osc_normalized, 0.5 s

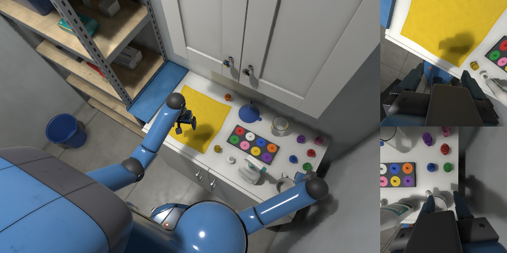R 379 -544 156, 36 -9 -93, -22 -98 0, 48. L 535 12 190, 0 0 -100, 0 -100 0, 94. Base. Camera 85 -235 1246, 38 18 -91, 20 -97 -11

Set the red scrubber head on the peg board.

[0.001, 0.000, -0.003, 0.000, 0.000, 0.000, -0.02, 0.000, 0.000, 0.000, 0.000, 0.000, 0.000, -1.00, 0.211, -0.261, 0.202]
